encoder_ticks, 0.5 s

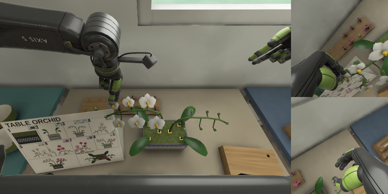R joints 119 75 -92 103 -84 100 -84, 431 -367 435, -2 55 -83, 44 -74 -50, 25, tips 15 27 124, 23 67 125, 6 67 125, -10 40 66, -21 39 60. L joints 116 33 -100 125 -80 92 -96, 323 111 344, -46 21 -87, -89 -3 46, 0, tips 12 -39 124, 23 -51 125, 5 -52 124, -10 -43 56, -22 -42 51. Torso joints 443. Base. Head 0 54. Camera 95 -3 682, 58 0 -81, 0 -100 0
3398,2897,998,3215,1088,3187,1094,25,15,27,124,23,67,125,6,67,125,-10,40,66,-21,39,60,3366,2419,913,3465,1142,3099,959,0,12,-39,124,23,-51,125,5,-52,124,-10,-43,56,-22,-42,51,443,0,0,2048,2049,2666

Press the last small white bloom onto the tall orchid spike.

3398,2897,997,3215,1088,3187,1094,25,15,27,124,23,67,125,6,66,125,-10,41,66,-21,39,59,3367,2414,915,3460,1146,3102,956,0,15,-52,119,21,-43,121,5,-45,120,-10,-43,56,-22,-42,51,443,0,0,2048,2049,2666
